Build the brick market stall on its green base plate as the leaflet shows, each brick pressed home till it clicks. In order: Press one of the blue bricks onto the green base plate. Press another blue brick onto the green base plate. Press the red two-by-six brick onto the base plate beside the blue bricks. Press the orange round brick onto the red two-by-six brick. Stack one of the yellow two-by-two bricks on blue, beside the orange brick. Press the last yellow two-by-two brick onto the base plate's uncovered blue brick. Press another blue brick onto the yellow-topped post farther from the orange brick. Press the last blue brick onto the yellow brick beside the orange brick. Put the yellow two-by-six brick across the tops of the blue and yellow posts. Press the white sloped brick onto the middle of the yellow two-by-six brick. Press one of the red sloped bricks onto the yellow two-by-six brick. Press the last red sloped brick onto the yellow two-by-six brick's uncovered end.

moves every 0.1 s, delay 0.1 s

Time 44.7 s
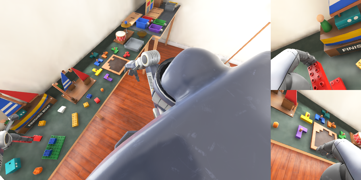C560 R501629352500600500426500567096t515488623i521606624m504606625r487607622l472604602e545629285 L344654255500600500600500496090t515507625i524402626m507402626r490457556l478459551e407600183

hold
hold
hold
hold
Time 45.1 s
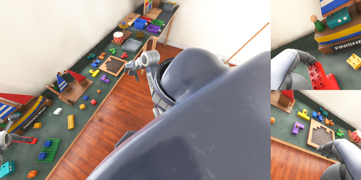C560 R501629352500600500426500567096t515488623i521606624m504606625r487607622l472604602e545629285 L344655255500600500600500496090t515507625i524402626m507402626r490457556l478459551e407600183

hold
hold
hold
Lt504455500i498524501
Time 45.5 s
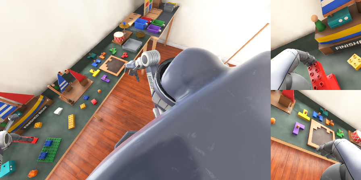C560 R502629353500600500426500567096t515488623i521606624m504606625r487607622l472604602e545629285 L345655255500600500600500496090t515507625i524402626m507402626r490457556l478459551e407600183

hold
hold
L511500492500511500500
L521500485500522500500
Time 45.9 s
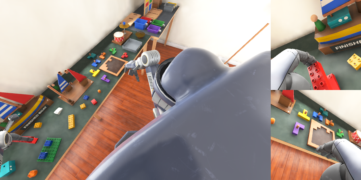C560 R502629353500600500426500567096t515488623i521606624m504606625r487607622l472604602e546629285 L345655255500600500600500496090t517507625i523402626m507402626r490457556l478459551e408600183

L523500484501526500500t501455500e516499463
L522501486500528500500e512492466
L520502489500529500500e509488470
L519503492500530500500e505484474
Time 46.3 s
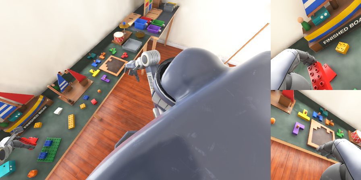C560 R502629353500600500426500567096t515488623i521606624m504606625r487607622l472604602e545629285 L353655250500600500594500465090t517507625i523402626m506402626r490457556l478459551e414600168

L519502494500530500500t500455500e500480478
L520502494500529499500
L520503494500529499500
L519504495500530500500
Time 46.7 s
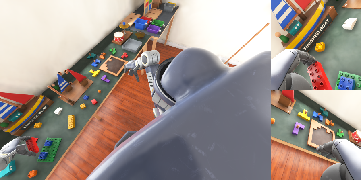C560 R502629353500600500426500567096t515488623i521606624m504606625r487607622l472604602e545629285 L362657246500600500565500424090t516507625i523402626m507402626r490457556l478459551e415592158

L520504495500530500500
L521505495500530500500
L524508495501529499500t500456500
L523512494501526499500
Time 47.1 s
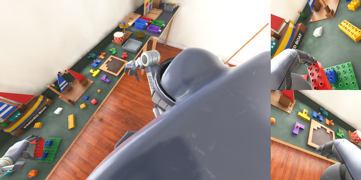C560 R502629353500600500426500567096t515488623i521606624m504606625r487607622l472604602e546629285 L371659244500600499525500403090t516507625i523402626m507402626r490457556l478459551e415587155

L516514496500518500500
L508514498500509500500
L503509499500504500500
hold
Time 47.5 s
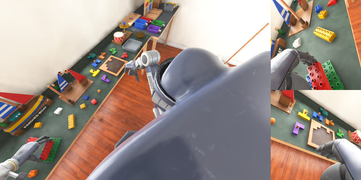C560 R501629353500600500426500567096t515488623i521606624m504606625r487607622l472604602e545629285 L378665243500600500497500400090t514507625i523402626m507402626r490457556l478459551e417592157

hold
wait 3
L501499501
hold
hold
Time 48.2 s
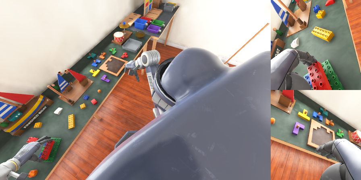C560 R502629353500600500426500567096t515488623i521606624m504606625r487607622l472604602e545629285 L378666243500600500496500400090t514507625i523402626m507402626r490457556l478459551e417593157

hold
L502502500499499502500
L503505500498499504500
L503508500e498499501
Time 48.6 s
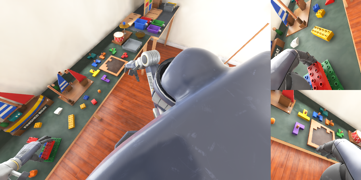C560 R502629353500600500426500567096t515488623i521606624m504606625r487607622l472604602e545629285 L378666243499600499496499400090t514507625i523402626m507402626r490457556l478459551e417593157

L502510500
L500508500t502457501i499525502
L500506500
L500505500
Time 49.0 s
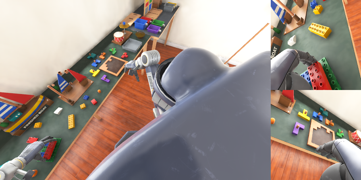C560 R502629353500600500426500567096t515488623i521606624m504606625r487607622l472604602e546629285 L378671243497600498497498400090t514507625i524402626m507402626r490457556l478459551e417593158

L500504500
L500502500
hold
hold
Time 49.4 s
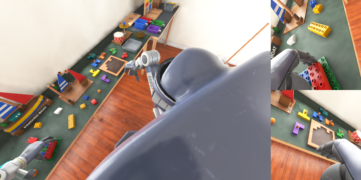C560 R501629353500600500426500567096t515488623i521606624m504606625r487607622l472604602e545629286 L378672243497600499497498400090t514508624i524403626m507402626r490457556l478459551e417594158

L501500500
L501498500
L500497500
L500498500500499500500
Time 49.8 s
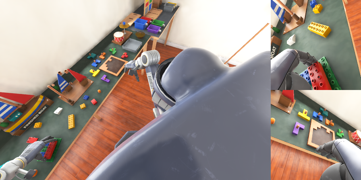C560 R501629353500600500426500567096t515488623i521606624m504606625r487607622l472604602e546629285 L378671243497600498497498400090t514508624i524403626m507402626r490457556l478459551e417594158

L501501500
L501504500t503457501i498525501
L501508499
L501512499
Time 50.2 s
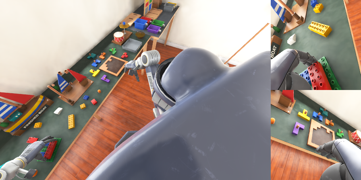C560 R501629353500600500426500567096t515488623i521606624m504606625r487607622l472604602e545629286 L378672243497600498498498400090t514508624i524403626m507403626r490457556l478459551e417594159

L501512499
L501512499499500500500t502451500i499521501
hold
hold
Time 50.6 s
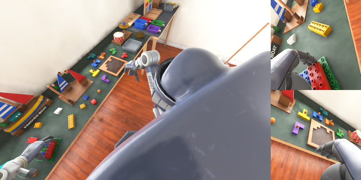C560 R501629353500600500426500567096t515488623i521606624m504606625r487607622l472604602e544629286 L377673244497600498498498400090t514509624i524404626m507403625r490457556l478459551e416595159

L501515498
L501518499
L501518499
hold
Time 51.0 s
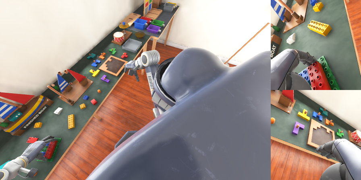C560 R501629353500600500426500567096t515488623i521606624m504606625r487607622l472604602e544629286 L376673244496600498498498400090t513509624i524404626m507403625r490457556l478459551e416596160

hold
L501508498
L501501498t502463503i499515502m499514500
L500500499t501488502i500506501m500505500
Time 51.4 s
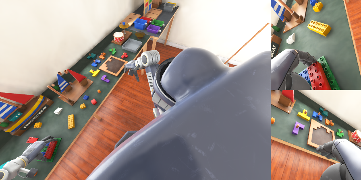C560 R501629353500600500426500567096t515488623i521606624m504606625r487607622l472604602e545629286 L377673243497600498498498400090t513508624i524403626m507403625r490457556l478459551e416595159

Lt500502500i500500501m501500500
Lt499503499i500499500m500499500
Lt499503499i500498500m500498500
Lt500503499i500497499m500496500
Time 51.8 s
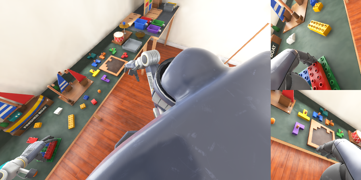C560 R501629353500600500426500567096t515488623i521606624m504606625r487607622l472604602e546629286 L378673243497600498498498400094t514511623i524401626m507401625r490457556l478459551e417595159

Lt501501500i500494499m500492500r500502504l500500503
Lm499494500r500501504l500501503
Lr500502507l501502506
Ll500501504
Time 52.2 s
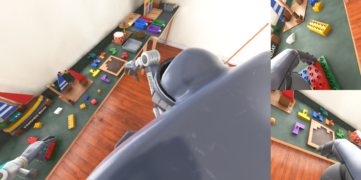C560 R502629353500600500426500567096t515488623i521606624m504606625r487607622l472604602e546629286 L378673243497600498498498400096t514513623i524395625m507394625r490458559l478459553e418595159

L501498500t501500500i500499500r500500504l500500503e497496500
L501491500r500500502l500500502
L500483498t501496501i500507501m500504500r500500503l501501503
L494480488t500487502i500512501m500512500
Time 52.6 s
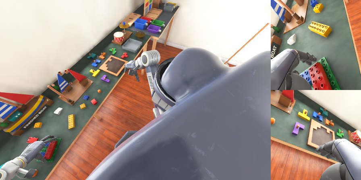C560 R502629353500600500426500567096t515488623i521606624m504606625r487607622l472604602e546629285 L378672243497600498498498400096t515513623i524394624m506394625r490459564l478460557e417594158

L488481477500502500500t500486501i500512500m500512500
L483484466502508498500t500488501m500512500
L480488460503513497500t500493500i500508499m500512500e501495495
L480490459503512498500i500513500m500512500e498494497
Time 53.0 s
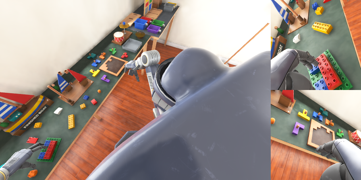C560 R501629353500600500426500567096t515488623i521606624m504606625r487607622l472604602e545629285 L373664234498600499493499400077t515500625i524408625m506406625r490459566l479461560e418591154

L482492461502508498500t500498498i500513500m500512500e499494497
L488495466501504499500t500492499i500511500m500510500e500496497
L492499473t500489500i500505500m500505500e502498497
L497507485t500489500i500503500m500504500e501503501
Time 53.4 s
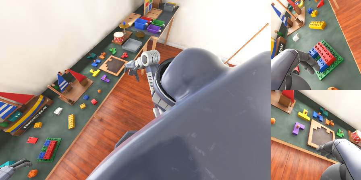C560 R502629353500600500426500567096t515488623i521606624m504606625r487607622l472604602e546629286 L365660216501600503480503402054t515492624i524423625m506422625r490459566l479461560e419588152

L500512496t500496500i500503500m500503500e499505504
L501509500t501485498i499509499m500510498r500500498l500499498
L501503500500500500500t500499500i500501500m500501500r500501500l500499500
Lt501486498i499505499m500505498r500500499l500500499
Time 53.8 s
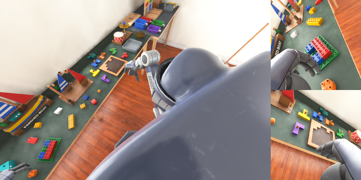C560 R502629353500600500426500567096t515488623i521606624m504606625r487607622l472604602e546629286 L364664213501600503480503402035t516479624i523429625m506429624r490459565l479461559e419590153

Lt499504501i500495501m500495501r500500501l500501501
L501500500
L501507500
L501515500
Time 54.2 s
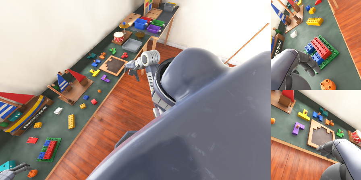C560 R501629353500600500426500567096t515488623i521606624m504606625r487607622l472604602e546629286 L364665213501600503480503402039t515480624i523426626m506426625r490460566l478461559e419590153

L501518500
L500517500
L501513500
L501507500
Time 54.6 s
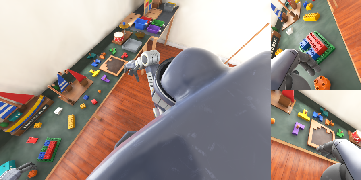C560 R502629353500600500426500567096t515488623i521606624m504606625r487607622l472604602e546629286 L364672213501600503480503402042t515482625i523425626m506425625r490460566l478461560e419594156

L501503500
hold
hold
Lt500494500i500505500m500504500
Lt500487500i500513500m500512500
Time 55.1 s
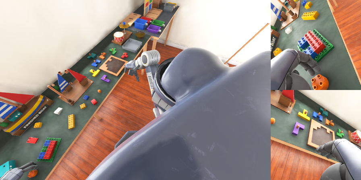C560 R502629353500600500426500567096t515488623i521606624m504606625r487607622l472604602e546629286 L364674213501600503480503402042t515482625i523425626m506425625r490460566l478461560e419595157

Lm500512500
Lt500495499i500503499m500502499
Lt501489497i499504498m500502498r500500498l501499498
Lt502481494i499507497m500505497r500500497
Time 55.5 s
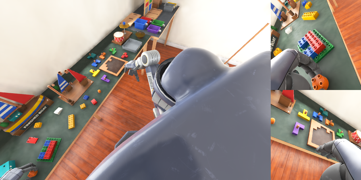C560 R501629353500600500426500567096t515488623i521606624m504606625r487607622l472604602e546629286 L364674213501600503480503402026t515475625i524434626m506433626r490460566l478461560e419595157

L501498500t502480494i499510497m500508497l501499497
L501490500t502481494i499511497m500510497r500500497l501500497e498493496
L502481502r500500497
L510478511l500500498
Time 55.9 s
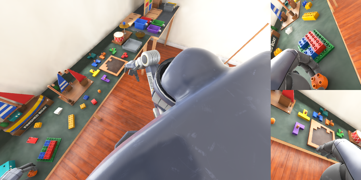C560 R502629353500600500426500567096t515488623i521606624m504606625r487607622l472604602e546629286 L364672213501600503480503402024t515472624i524433625m506432625r490460563l479460557e419593156

L518478522i498511497r500500497l500500498
L523480531500498500500e505494491
L524482534500494500500r500499497l500499498e504494492
L521485532500490500500e504496493
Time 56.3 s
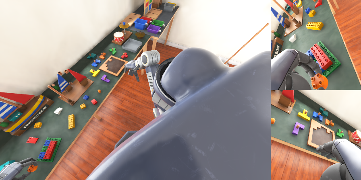C560 R502629353500600500426500567096t515488623i521606624m504606625r487607622l472604602e546629286 L369664220501600503480503402024t515472624i524433625m506432625r490460560l479460554e420590152

L517489527501488500500e503498496
L511498518501491500500t503481494r499499498l500499498
L505506509
L502506503
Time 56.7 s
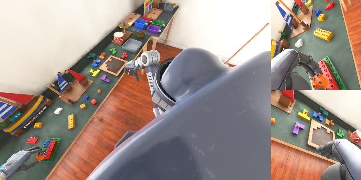C560 R501629353500600500426500567096t515488623i521606624m504606625r487607622l472604602e545629285 L377659234500600503495503400024t515472624i524433625m506432625r490459557l479459552e421589150

hold
L501500499500500500500
L501499500r500499499
hold
hold
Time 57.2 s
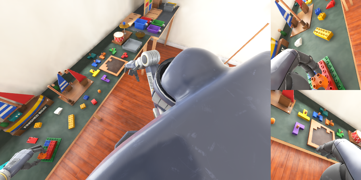C560 R501629353500600500426500567096t515488623i521606624m504606625r487607622l472604602e545629285 L378661235500600503496503400024t515472624i524433625m506432625r490458556l478459551e422590151

L500502498
L499505497500499500500
L500508498
L501510499
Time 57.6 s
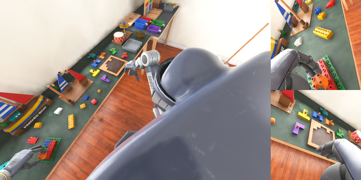C560 R501629353500600500426500567096t515488623i521606624m504606625r487607622l472604602e545629285 L377662234500600503497503400024t515472624i524433625m506432625r490458556l478459551e422591151

L501509500
L501507500
L501505500
L501504500
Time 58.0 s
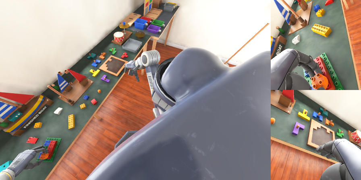C560 R501629353500600500426500567096t515488623i521606624m504606625r487607622l472604602e546629285 L377666234500600503497503400024t515472624i524433625m506432625r490458556l478459551e423593152

hold
hold
hold
L501504500t503471489i497516495m499514494r500500501
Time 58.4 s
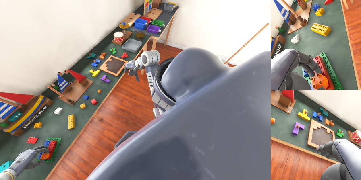C560 R501629353500600500426500567096t515488623i521606624m504606625r487607622l472604602e545629285 L377667234500600503497503400024t515472624i524433625m506433625r490458556l478459551e423594153

L501508500t504462483i497521493m499519492
L501511499t505461482r500499500
L501512500i497521492
Lt505461481
